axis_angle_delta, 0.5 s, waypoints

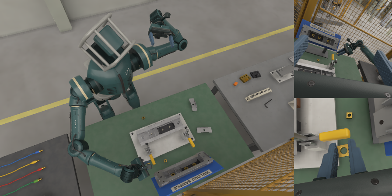R 592 -133 979, 9 60 -80, 99 -15 -1, 18. L 171 273 1361, 88 -47 -7, -43 -85 31, 110. Base. Camera 655 -239 2067, -34 30 -89, 61 79 3

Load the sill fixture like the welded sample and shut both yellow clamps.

right position: -4.4 10.1 1.7; rotation: 0.12 0.05 -0.99 2.5; gripper: 0.0
left position: 0.0 0.0 0.0
base: 0.0 0.0 0.0
